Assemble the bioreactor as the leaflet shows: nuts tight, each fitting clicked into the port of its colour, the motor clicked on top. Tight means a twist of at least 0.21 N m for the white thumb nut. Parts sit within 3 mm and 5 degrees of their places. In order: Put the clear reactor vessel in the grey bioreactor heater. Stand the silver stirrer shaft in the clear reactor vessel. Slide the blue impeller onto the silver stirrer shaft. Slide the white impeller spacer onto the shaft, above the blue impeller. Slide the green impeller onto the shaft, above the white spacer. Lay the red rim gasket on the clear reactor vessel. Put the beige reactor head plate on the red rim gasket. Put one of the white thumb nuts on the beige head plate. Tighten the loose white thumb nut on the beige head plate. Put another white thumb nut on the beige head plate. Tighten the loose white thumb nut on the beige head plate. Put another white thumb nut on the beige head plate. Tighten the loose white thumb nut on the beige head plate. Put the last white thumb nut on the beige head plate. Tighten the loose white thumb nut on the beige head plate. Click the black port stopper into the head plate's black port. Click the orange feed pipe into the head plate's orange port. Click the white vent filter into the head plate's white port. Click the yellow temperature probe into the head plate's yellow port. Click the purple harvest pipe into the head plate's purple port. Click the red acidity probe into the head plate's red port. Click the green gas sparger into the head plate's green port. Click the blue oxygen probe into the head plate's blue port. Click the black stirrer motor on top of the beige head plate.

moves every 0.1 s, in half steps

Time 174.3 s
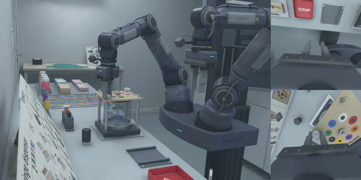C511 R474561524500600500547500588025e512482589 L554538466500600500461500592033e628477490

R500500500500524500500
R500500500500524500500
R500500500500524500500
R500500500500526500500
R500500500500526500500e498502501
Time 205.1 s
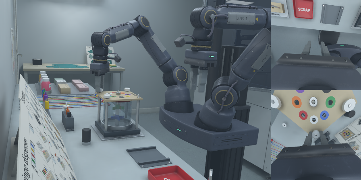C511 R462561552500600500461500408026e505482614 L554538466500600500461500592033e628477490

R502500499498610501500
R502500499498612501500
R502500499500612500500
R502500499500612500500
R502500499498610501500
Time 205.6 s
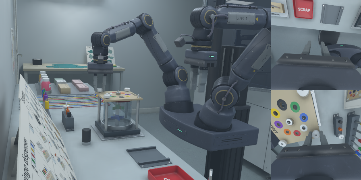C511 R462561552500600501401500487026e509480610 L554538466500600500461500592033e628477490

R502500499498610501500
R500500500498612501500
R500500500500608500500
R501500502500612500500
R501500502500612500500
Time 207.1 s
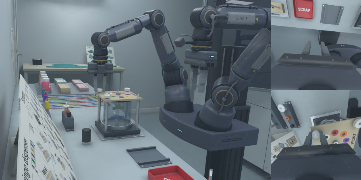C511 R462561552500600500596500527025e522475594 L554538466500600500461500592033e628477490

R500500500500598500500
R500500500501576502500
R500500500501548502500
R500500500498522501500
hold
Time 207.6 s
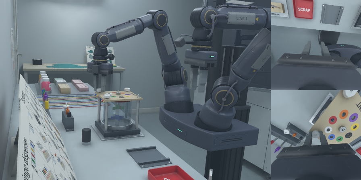C511 R462561552500600500591500459025e525475590 L554538466500600500461500592033e628477490

hold
R501498502500500500500
hold
hold
hold
R501498502500500500500
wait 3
R501498502500500500515
R501498502500500500512
hold
hold
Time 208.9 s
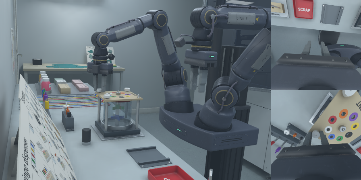C511 R462561552501600500591499458036e525475590 L554538466500600500461500592033e628477490

hold
R502500503
R502500503500494500500
R501500502499468503500
R500500500499440503500
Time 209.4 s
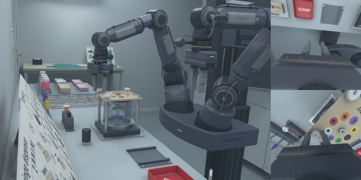C511 R462561552500600500594500467037e525475591 L554538466500600500461500592033e628477490

R501500502500416500500
R501498502500400500500
R501498502500390500500
R501498502500388500500
R501500502500392500500
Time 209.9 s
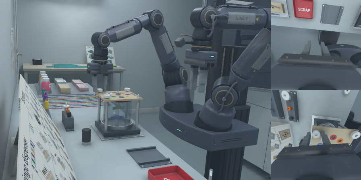C511 R462561552500600500577500563037e520475597 L554538466500600500461500592033e628477490

R501498502500390500500
R502498503500388500500
R502498503500390500500
R501500502500388500500
R501500502500390500500
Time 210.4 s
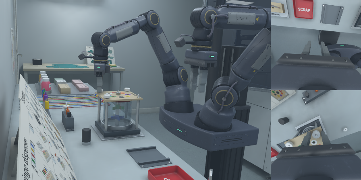C511 R462561552499600500485500599037e516476603 L554538466500600500461500592033e628477490

R501498502500390500500
R502498503500388500500
R501498502500392500500
R501500502500392500500
R501500502500390500500
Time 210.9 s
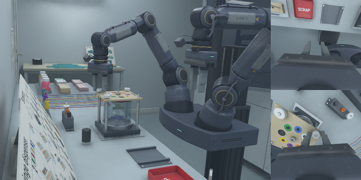C511 R462561552500600500412500547037e512478608 L554538466500600500461500592033e628477490

R502500503500390500500
R501498502500392500500
R501498502500390500500
R501498502500390500500
R501500502500388500500
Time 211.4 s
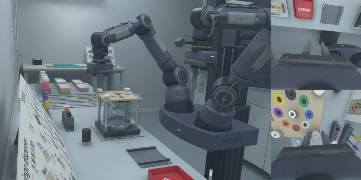C511 R462561552500600500420500439037e508481612 L554538466500600500461500592033e628477490

R501500502500392500500
R501500502500390500500
R503498501500388500500
R503498501498392501500
R501498502498414501500
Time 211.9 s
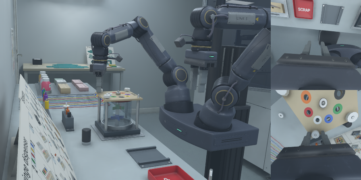C511 R462561552500600500508500400037e503484616 L554538466500600500461500592033e628477490

R502500503500440500500
R501498502500468500500
hold
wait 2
R504500502500500500463
hold
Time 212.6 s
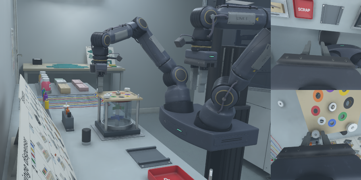C511 R462561552500600500528500404037e502485617 L554538466500600500461500592033e628477490

R501498502
hold
hold
hold
R503500501500516500500
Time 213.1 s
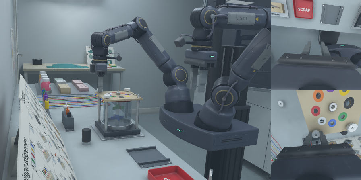C511 R462561552500600500528500404026e502485617 L554538466500600500461500592033e628477490

R503500501500544500500
R503500501500572500500
R503500501500594500500
R503500501500606500500
R503500501500610500500
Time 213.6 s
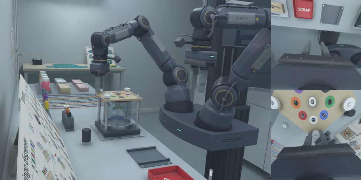C511 R462561552500600500459500409026e505482614 L554538466500600500461500592033e628477490

R502500499500608500500
R502500499500610500500
R502500499500612500500
R502500499500610500500
R502500499498610501500
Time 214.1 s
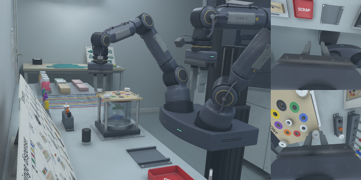C511 R462561552500600500402500478026e509480610 L554538466500600500461500592033e628477490

R502500499498610501500
R502500499500608500500
R500500500500610500500
R500500500500608500500
R500500500500612500500
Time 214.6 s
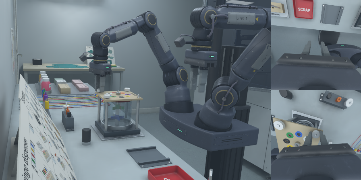C511 R462561552500600500439500579025e513477605 L554538466500600500461500592033e628477490

R500500500500610500500
R500500500501612502500
R500500500501610502500
R500500500500610500500
R500500500500610500500
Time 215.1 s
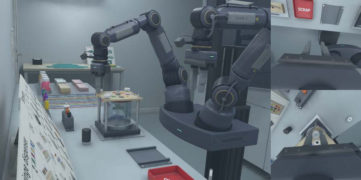C511 R462561552500600500538500593025e518476600 L554538466500600500461500592033e628477490

R500500500500608500500
R500500500500610500500
R500500500500610500500
R500500500500612500500
R500500500500610500500
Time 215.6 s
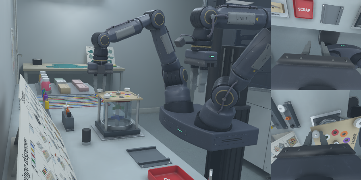C511 R462561552500600500599500516025e522475594 L554538466500600500461500592033e628477490

R500500500500598500500
R500500500500574500500
R500500500500546500500
R500500500500520500500
hold
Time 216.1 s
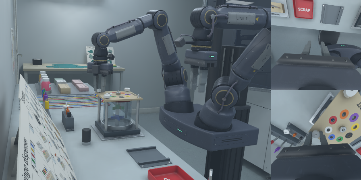C511 R462561552500600500591500459025e525475590 L554538466500600500461500592033e628477490

hold
R501498502500500500500
hold
hold
hold
R501498502500500500500
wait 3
R501498502500500500515
R501498502500500500512
hold
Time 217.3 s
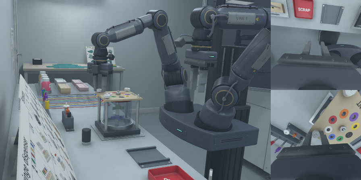C511 R462561552501600500591499458037e525475590 L554538466500600500461500592033e628477490

hold
R502500503
R502500503501480502500
R501500502499452503500
R500500500498426501500
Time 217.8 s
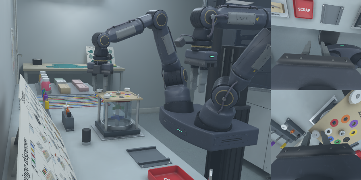C511 R462561552500600500598500481037e525475591 L554538466500600500461500592033e628477490

R501500502500410500500
R501498502500400500500
R501498502500398500500
R499498503500396500500
R500500504500398500500
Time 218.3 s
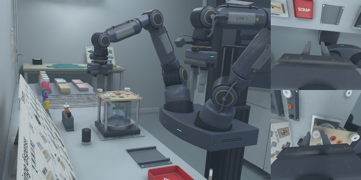C511 R462561552500600500573500569037e520475597 L554538466500600500461500592033e628477490

R502500503500396500500
R503498501500398500500
R501498502500398500500
R501498502500396500500
R502500503500396500500
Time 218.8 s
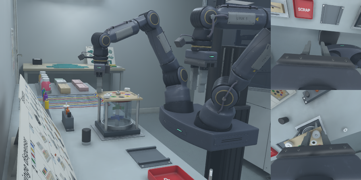C511 R462561552500600500485500599037e516476603 L554538466500600500461500592033e628477490

R501500502500398500500
R501498502500396500500
R501498502500398500500
R502498503500398500500
R501498502500396500500
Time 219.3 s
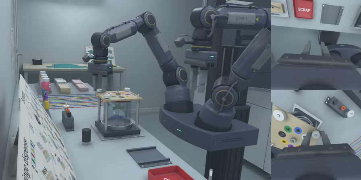C511 R462561552500600500414500552037e512478607 L554538466500600500461500592033e628477490

R501500502500398500500
R501500502500396500500
R502500503500396500500
R501498502500398500500
R501498502500398500500
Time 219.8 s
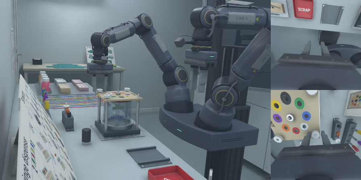C511 R462561552500600500408500460037e508480611 L554538466500600500461500592033e628477490

R501498502500396500500
R503500501500410500500
R503500501498432501500
R501500502498458501500
R502498503500482500500
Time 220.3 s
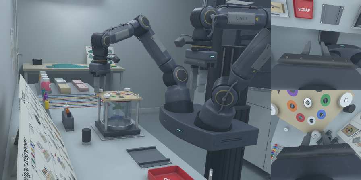C511 R462561552500600500459500409037e505482614 L554538466500600500461500592033e628477490

hold
R501498502
R501498502500502500463
hold
hold
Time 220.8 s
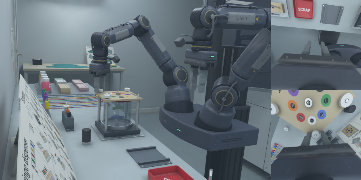C511 R462561552500600500459500409029e505482614 L554538466500600500461500592033e628477490

hold
hold
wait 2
R500500500498518501500
R500500500498546501500
R500500500498572501500
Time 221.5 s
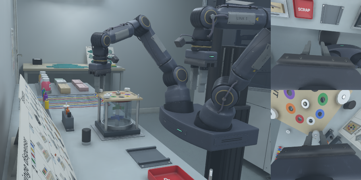C511 R462561552500600500445500417025e506482614 L554538466500600500461500592033e628477490

R500500500500588500500
R500500500500598500500
R500500500501598502500
R500500500501596502500
R500500500500600500500
